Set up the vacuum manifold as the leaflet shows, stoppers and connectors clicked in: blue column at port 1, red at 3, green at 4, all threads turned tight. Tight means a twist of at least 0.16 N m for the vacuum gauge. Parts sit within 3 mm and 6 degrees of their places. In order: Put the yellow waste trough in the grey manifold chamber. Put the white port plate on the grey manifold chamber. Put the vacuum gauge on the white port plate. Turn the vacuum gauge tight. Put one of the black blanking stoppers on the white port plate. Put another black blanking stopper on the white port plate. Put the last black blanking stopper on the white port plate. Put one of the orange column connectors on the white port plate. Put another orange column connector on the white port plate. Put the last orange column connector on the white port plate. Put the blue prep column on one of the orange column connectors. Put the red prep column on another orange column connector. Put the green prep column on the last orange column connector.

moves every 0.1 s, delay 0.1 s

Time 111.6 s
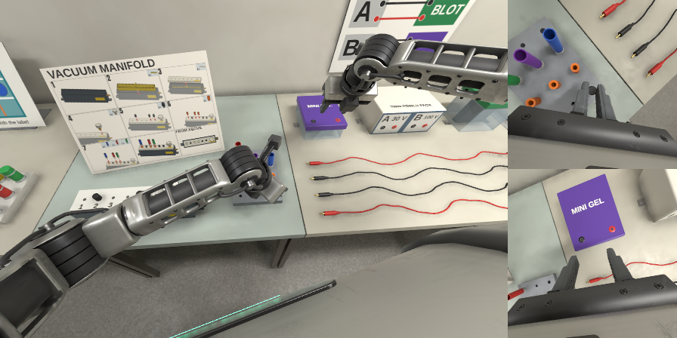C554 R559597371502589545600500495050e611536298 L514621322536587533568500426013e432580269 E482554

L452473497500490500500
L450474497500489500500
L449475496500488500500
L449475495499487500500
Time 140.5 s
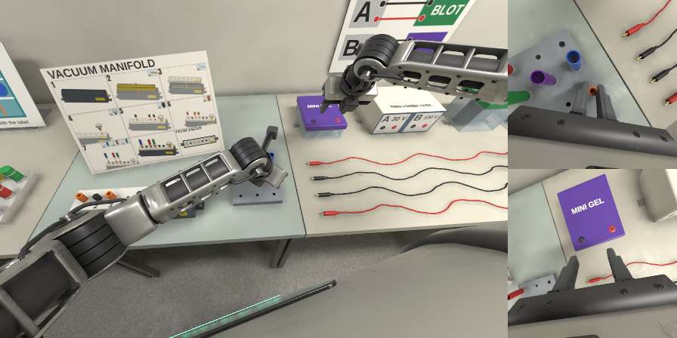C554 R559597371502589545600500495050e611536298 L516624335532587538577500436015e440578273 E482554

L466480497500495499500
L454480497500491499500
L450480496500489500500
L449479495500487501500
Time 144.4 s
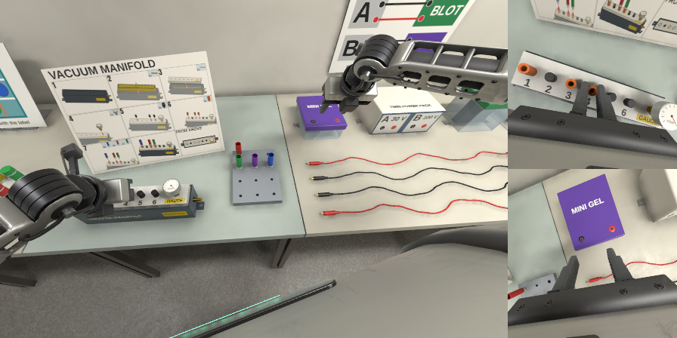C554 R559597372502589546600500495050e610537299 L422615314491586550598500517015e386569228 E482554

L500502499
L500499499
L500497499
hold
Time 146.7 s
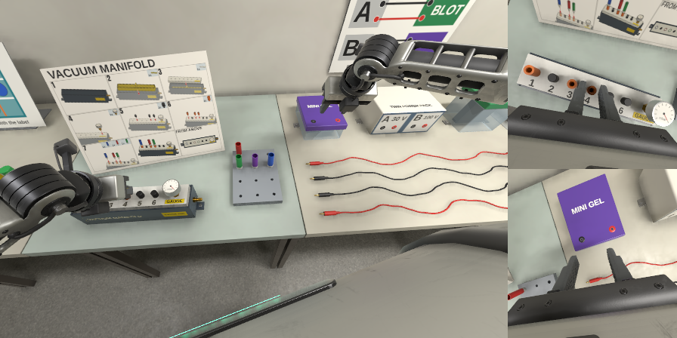C554 R559597371502589545600500495050e611537298 L422609313491587549598500517023e385567228 E482554

L517480509500503500500
L533485518500505500500
L543487524500508500500
L548488525500511500503
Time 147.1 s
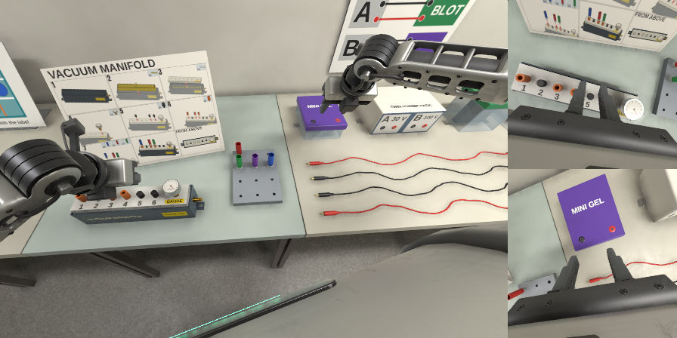C554 R559597371502589545600500495050e611536298 L432602318494587549599500512023e388569235 E482554

L551491524500514500500
L553495523500515500500
L553501521501516500500
L554506519501516500503
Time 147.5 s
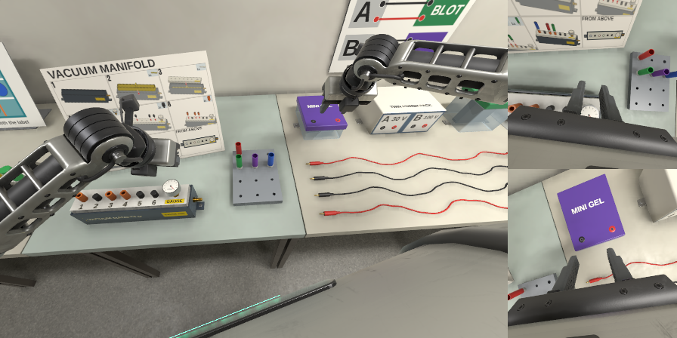C554 R559597371502589546600500495050e611537298 L454599329504587550600500491026e399572253 E482554

L554509517501516499500
L554511516501516499500
L553513516500516500500
L553513516500516500500
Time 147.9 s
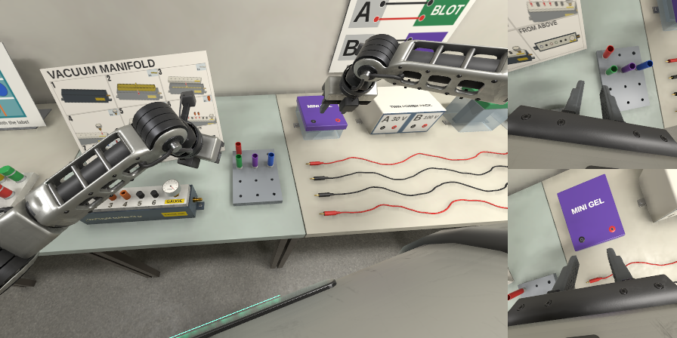C554 R559597371502589546600500495050e611537298 L481604337518586547593501464029e416574268 E482554

L553513517501515499500
L553513517501514499500
L551512516501512499500
L548512515500510499500
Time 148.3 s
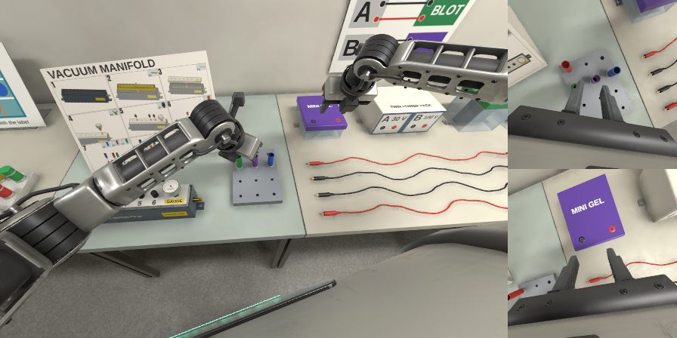C554 R559597371502589545600500495050e611537298 L504610344528586543584500445029e433572276 E482554

L537511512500507500500
L524507508501504500500
L511504504
hold
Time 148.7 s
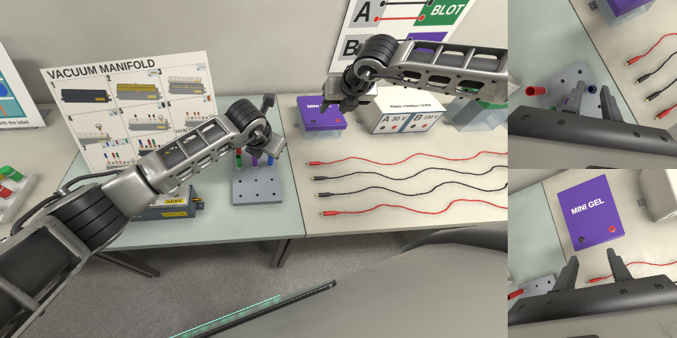C554 R559597371502589545600500495050e611536298 L516613348531586541580501439029e443570279 E482554

L500500500
hold
L500502500
L499509500
L500517500500500500497
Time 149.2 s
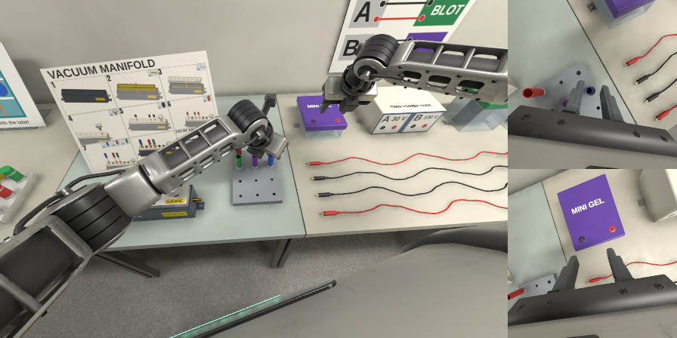C554 R559597371502589545600500495050e611537298 L516613348531586541580501440029e444571279 E482554

L500519500
L500517500
L500510500
L500503500
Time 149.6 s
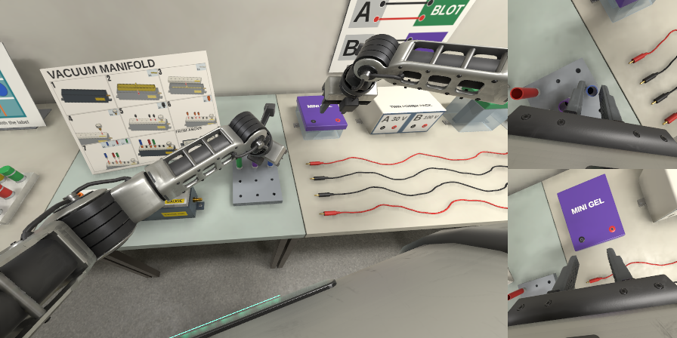C554 R559597371502589545600500495050e611536298 L516621348531586541580501440026e445573277 E482554

L500500500
L500500500500500500489
hold
hold
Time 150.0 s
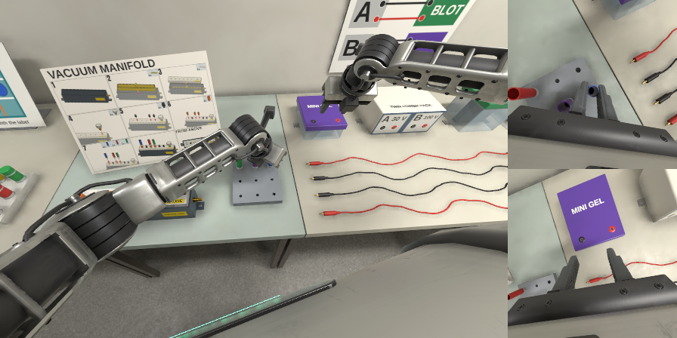C554 R559597371502589545600500495050e611537298 L516622348531586541580501439017e445573277 E482554

hold
L500500500500500500497
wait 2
L500489500
L499477499
L496467494500498500500
L493463489499495500500
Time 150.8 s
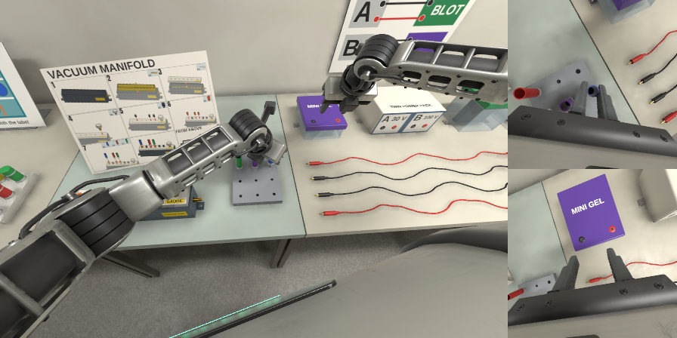C554 R559597371502589545600500495050e611537298 L516615347531586541580501440017e442571278 E482554

L489462486500493500500
L482465485500491500500
L471471484500489500500
L460476484500488500500
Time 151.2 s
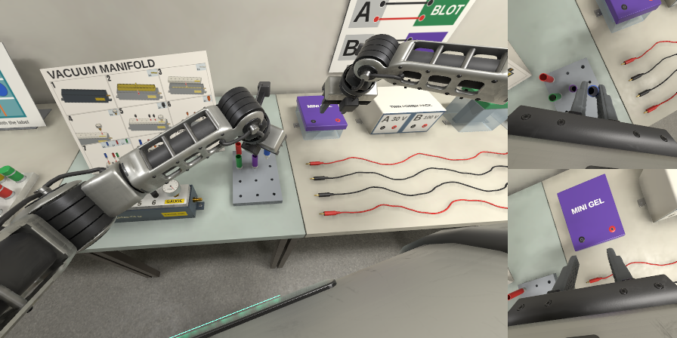C554 R559597371502589545600500495050e611536298 L511601342527586544585500448017e437569279 E482554

L453482484499487500500
L450486485499485500500
L448490486500484500500
L447493486500484500500e470505480
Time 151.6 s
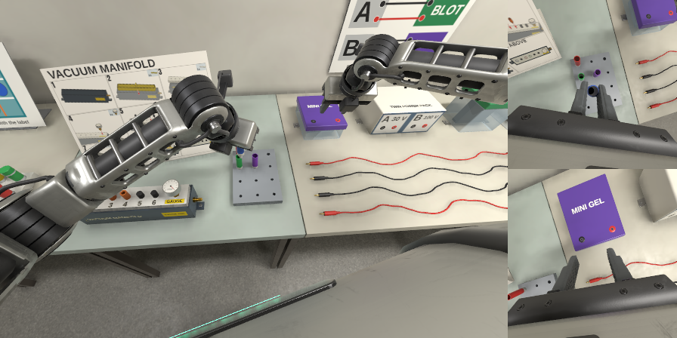C554 R559597371502589545600500495050e611536298 L489591334516586549595500468017e419569273 E482554

L446495487499484500500
L447496487499483501500
L447497487500483501500e465490480
L446498487500484500500e464487477
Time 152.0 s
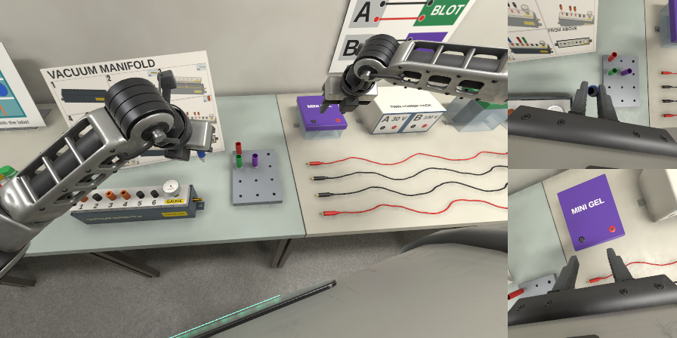C554 R559597371502589545600500495050e611537298 L466589328504586552600500493017e405569263 E482554

L446499487499485500500
L447501486499485500500
L448503486500486500500
L447504487500487501500
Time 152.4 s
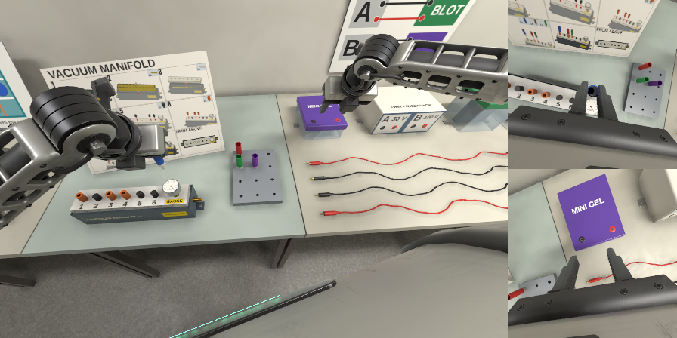C554 R559597371502589545600500495050e611536298 L442589323492586551599500515017e392566250 E482554

L447506488500487501500
L448507488500487500500
L448508487500488500500
L449508487500489500500
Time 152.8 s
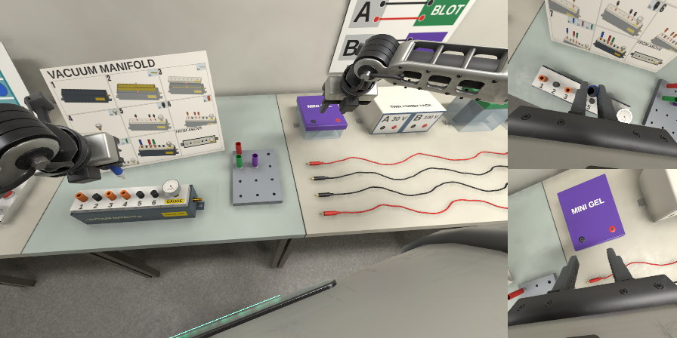C554 R559597371502589545600500495050e611536298 L422591318483586549595500532017e385563239 E482554

L451509488500490501500
L455509489499491501500
L467508492499494500500
L481508495500497500500
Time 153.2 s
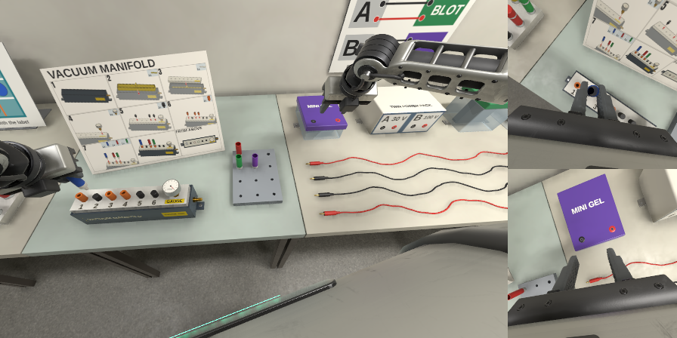C554 R559597371502589545600500495050e611536298 L401595313476586545589501546017e380558226 E482554

L492505498
hold
hold
L500499500
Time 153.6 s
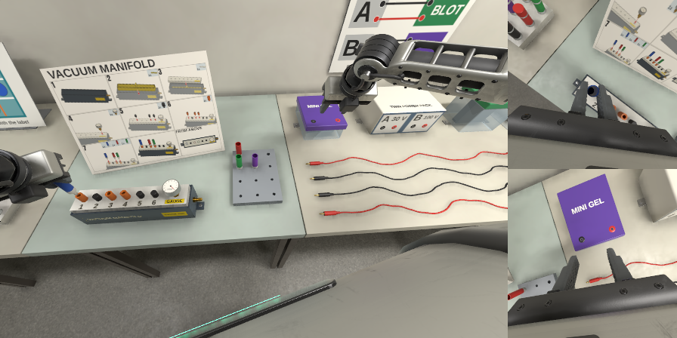C554 R559597371502589545600500495050e611536298 L396597312474586545587501548017e379556222 E482554

L500500500
L500502500
L499504500
L500505500
L500506500
L500507500
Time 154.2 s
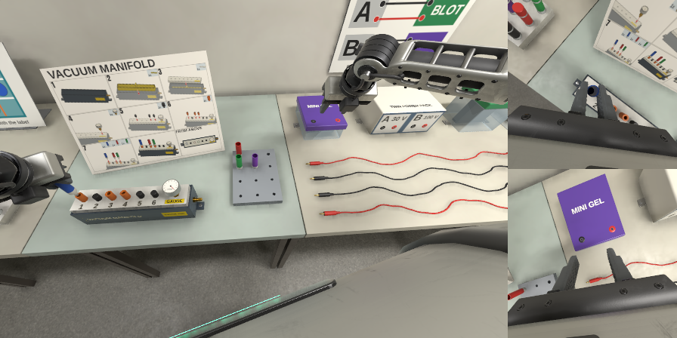C554 R559597371502589545600500495050e611536298 L396598312474586545588501548017e379557222 E482554

L500508500
L500507500
L500505500
L500503500
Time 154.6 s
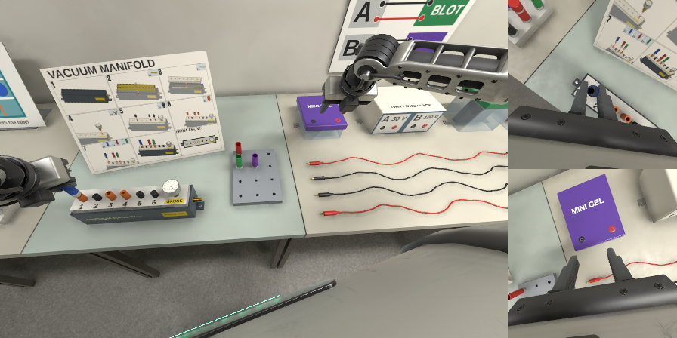C554 R559597371502589545600500495050e611536298 L396601312474586545588501548017e379558222 E482554

hold
hold
L500501500500500500508
L500500500
hold
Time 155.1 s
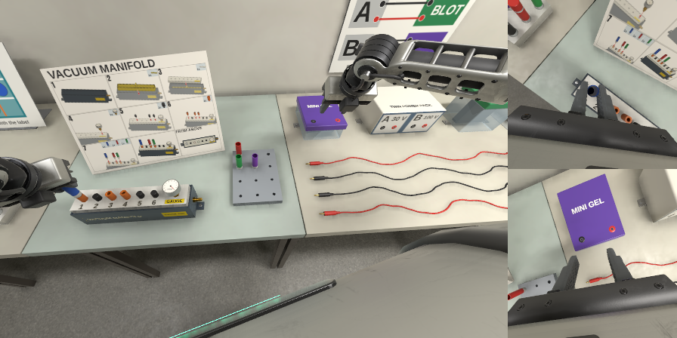C554 R559597371502589546600500495050e611536298 L396602312474586545587501548025e379558222 E482554

hold
hold
L500491500
L500483500
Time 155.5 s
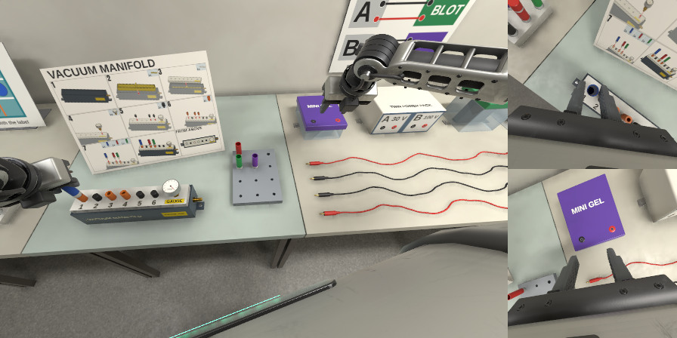C554 R559597371502589545600500495050e611536298 L396602312474586545587501548025e379558222 E482554

L500477500
L502475501
L510480506500502500500
L522489512500504500500
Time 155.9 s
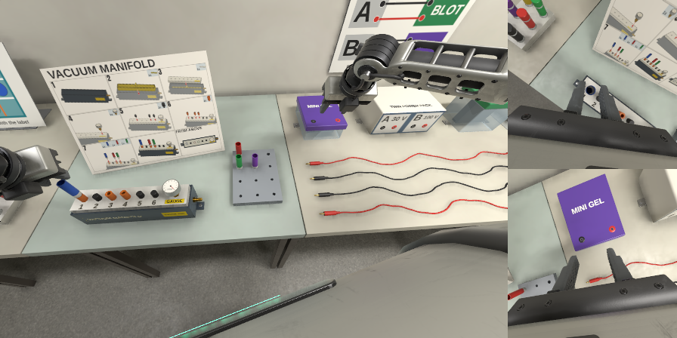C554 R559597371502589546600500495050e611536298 L396591312474585545588501548025e379556224 E482554

L536499518499506500500
L545506523500509500500
L549510525500512500500e517515535
L549511525500513500503
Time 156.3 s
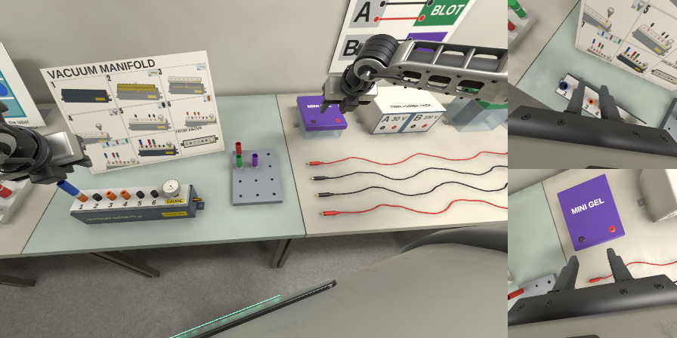C554 R559597371502589545600500495050e611536298 L410591319479586547592501540025e383561235 E482554

L550511526500514500500
L551512526500515499500
L550512525500516499500
L550512525500516500500
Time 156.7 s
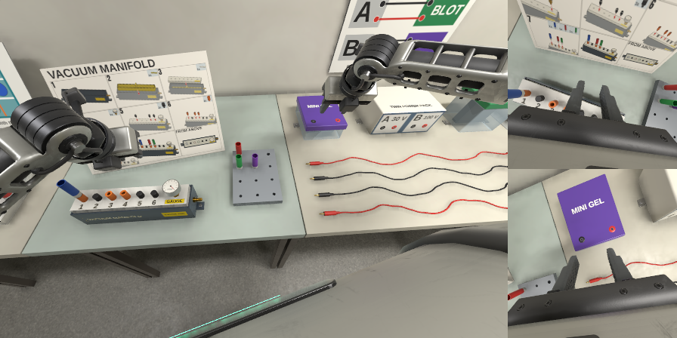C554 R559597371502589545600500495050e611536298 L435597332491586550599501517028e395568253 E482554

L550511525500516500500
L550511525500516499500
L550511524500516499500
L550511524501516500500
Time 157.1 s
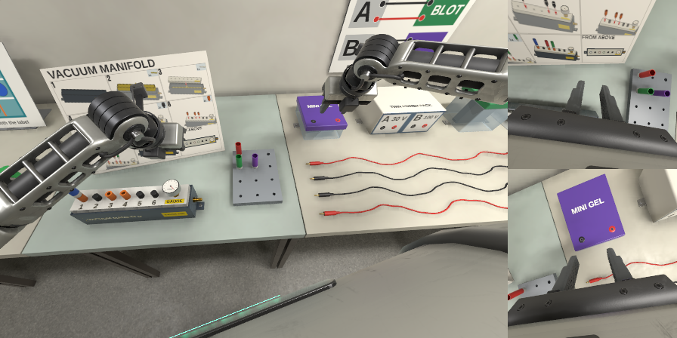C554 R559597371502589545600500495050e611537298 L457602342503586550600500493028e408570265 E482554

L550512524501514500500
L549512524500513499500
L548513524500512499500
L544515522500510500500
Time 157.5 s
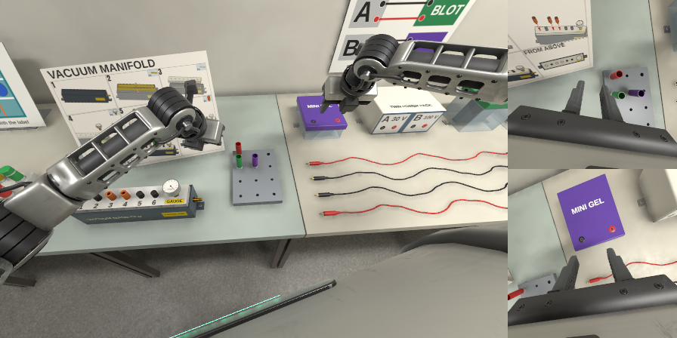C554 R559597371502589545600500495050e611537298 L476606352513586549597500474028e419569273 E482554

L531515516500507500500
L518514509500504499500
L507508504
L502503501
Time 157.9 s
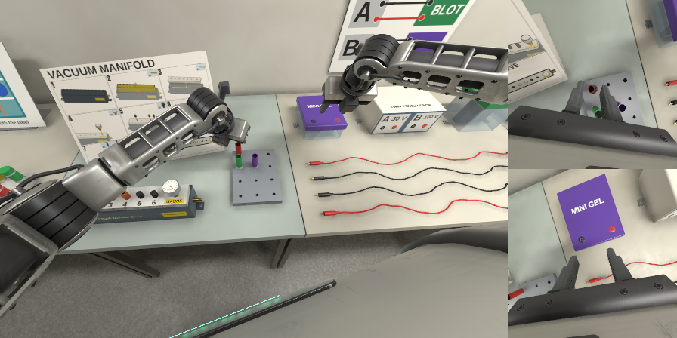C554 R559597371502589545600500495050e611537298 L491613359519586547593500463028e433568279 E482554

L500501500501500500500
hold
L499500500500500500500
L500501500
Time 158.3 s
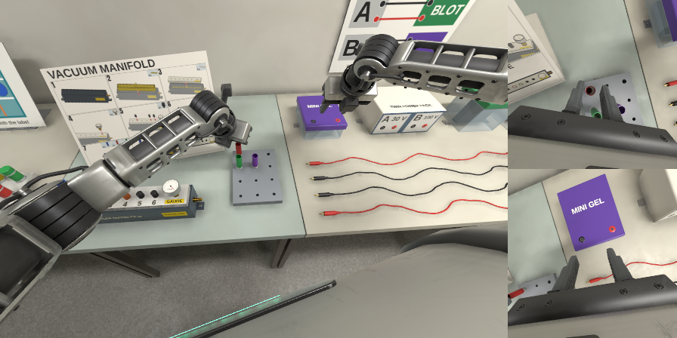C554 R559597371502589545600500495050e611537298 L491613359519586548593500463028e433568278 E482554

L500509500
L500517500500500500497
L500519500
L500517500
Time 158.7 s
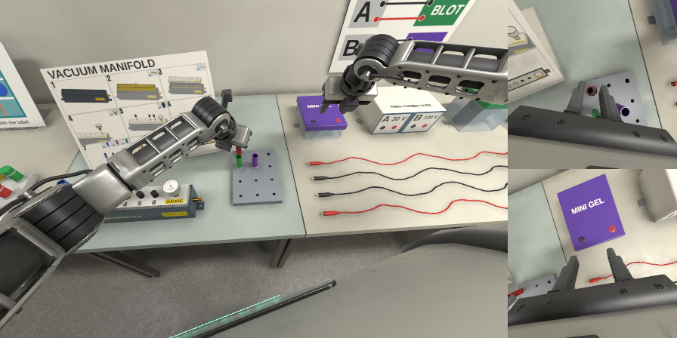C554 R559597371502589545600500495050e611536298 L491619359519586547593500463025e434570278 E482554

L500510500
L500503500
hold
L500500500500500500490
hold
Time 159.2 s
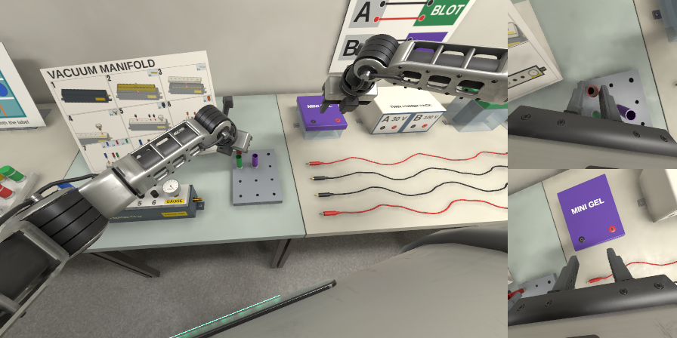C554 R559597371502589546600500495050e611536298 L491622359519586547593500463025e435571277 E482554

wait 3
L500500500500500500497
hold
hold
L500489500
L497479499
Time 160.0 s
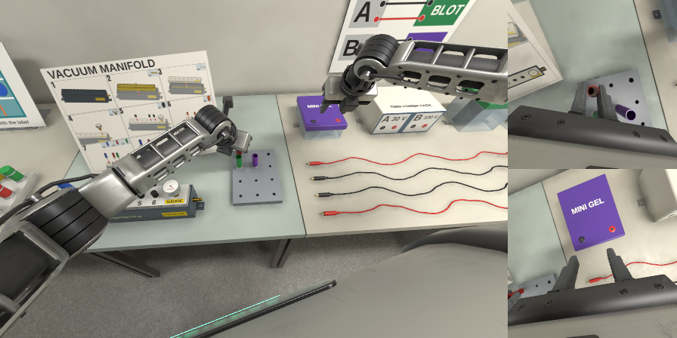C554 R559597371502589545600500495050e611536298 L491622359519586547593500463017e434571277 E482554

L484478494500498500500
L468483488500495500500
L457484485500492500500
L454484483500490500500
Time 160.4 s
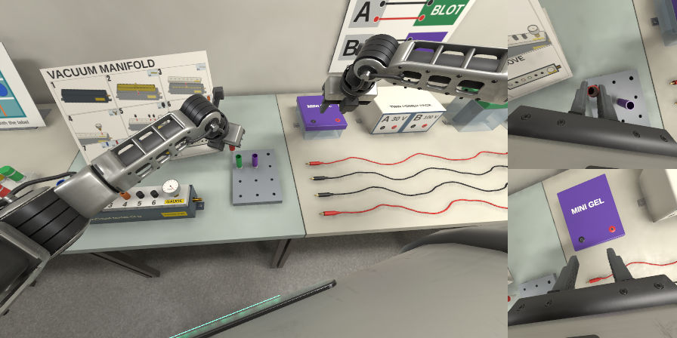C554 R559597371502589545600500495050e611536298 L481613355517586549595500468017e422570274 E482554

L454484481500489500500
L453484479499488500500
L453484478499487500500
L454484477500487500500
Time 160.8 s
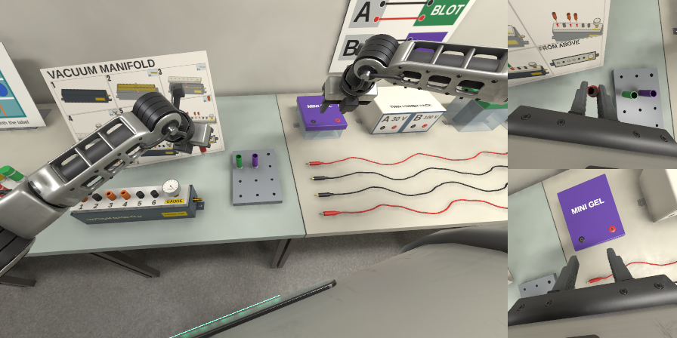C554 R559597371502589545600500495050e611536298 L461605347508586551599500484017e407569265 E482554

L455486475500486500500
L455487473500485500500
L456489471500484500500
L457491469499484500500
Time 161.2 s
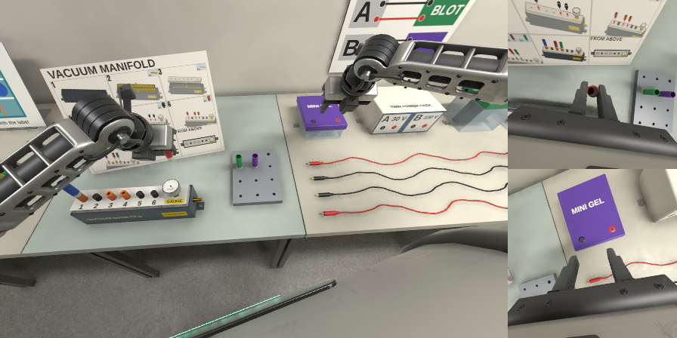C554 R559597371502589545600500495050e611536298 L441599336497586552600500506017e395567253 E482554

L458494467499486500500
L459496466500487500500
L461498467500488500500
L465499470499490500500
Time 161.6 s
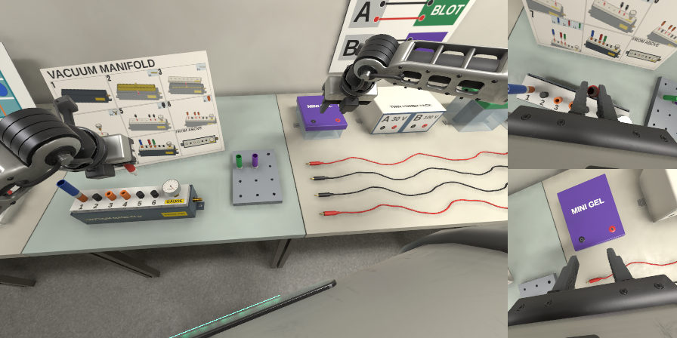C554 R559597371502589545600500495050e611537298 L425596323488586550597500524017e387565241 E482554

L475501478499494501500
L485503487
L493502494500499500500
hold
